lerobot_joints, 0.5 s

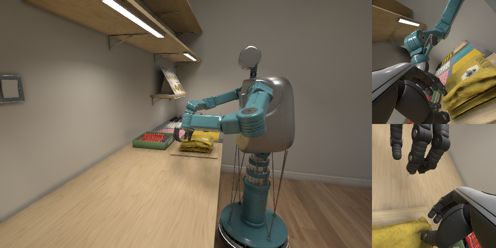R joints 78 1 -82 82 49 -68 38, 493 123 870, -6 -6 -100, 72 69 -8, 27, tips 15 25 124, 21 68 125, 4 68 125. L joints 37 73 -42 110 135 -45 -75, 431 220 927, 13 -48 -87, -23 83 -50, 47, tips 15 -16 124, 21 -78 126, 4 -78 125. Torso joints 270. Base. Camera 245 1210 1220, 20 -96 -22, -98 -20 1
{"right_j1.pos": 78.4, "right_j2.pos": 1.0, "right_j3.pos": -82.4, "right_j4.pos": 82.0, "right_j5.pos": 49.3, "right_j6.pos": -67.7, "right_j7.pos": 38.0, "right_grip.pos": 29, "right_thumb_x.pos": 15.3, "right_thumb_y.pos": 25.3, "right_thumb_z.pos": 124.1, "right_index_x.pos": 21.1, "right_index_y.pos": 67.9, "right_index_z.pos": 125.3, "right_middle_x.pos": 4.0, "right_middle_y.pos": 67.6, "right_middle_z.pos": 125.4, "left_j1.pos": 37.3, "left_j2.pos": 73.0, "left_j3.pos": -42.1, "left_j4.pos": 110.0, "left_j5.pos": 135.4, "left_j6.pos": -45.3, "left_j7.pos": -75.5, "left_grip.pos": 48, "left_thumb_x.pos": 14.6, "left_thumb_y.pos": -16.0, "left_thumb_z.pos": 124.2, "left_index_x.pos": 21.3, "left_index_y.pos": -77.5, "left_index_z.pos": 125.5, "left_middle_x.pos": 4.1, "left_middle_y.pos": -77.6, "left_middle_z.pos": 125.3, "t1.pos": 269.8, "forward.pos": 0.0, "left.pos": 0.0, "turn_left.pos": 0.0}

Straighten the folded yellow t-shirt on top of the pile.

{"right_j1.pos": 79.7, "right_j2.pos": 0.5, "right_j3.pos": -81.2, "right_j4.pos": 81.8, "right_j5.pos": 50.5, "right_j6.pos": -69.1, "right_j7.pos": 37.5, "right_grip.pos": 36, "right_thumb_x.pos": 15.2, "right_thumb_y.pos": 22.3, "right_thumb_z.pos": 124.4, "right_index_x.pos": 21.1, "right_index_y.pos": 71.5, "right_index_z.pos": 125.4, "right_middle_x.pos": 3.9, "right_middle_y.pos": 71.6, "right_middle_z.pos": 125.5, "left_j1.pos": 37.3, "left_j2.pos": 73.1, "left_j3.pos": -42.1, "left_j4.pos": 110.0, "left_j5.pos": 135.4, "left_j6.pos": -45.3, "left_j7.pos": -75.5, "left_grip.pos": 49, "left_thumb_x.pos": 14.8, "left_thumb_y.pos": -16.2, "left_thumb_z.pos": 124.2, "left_index_x.pos": 21.2, "left_index_y.pos": -77.7, "left_index_z.pos": 125.5, "left_middle_x.pos": 4.2, "left_middle_y.pos": -77.7, "left_middle_z.pos": 125.3, "t1.pos": 269.7, "forward.pos": 0.0, "left.pos": 0.0, "turn_left.pos": 0.0}
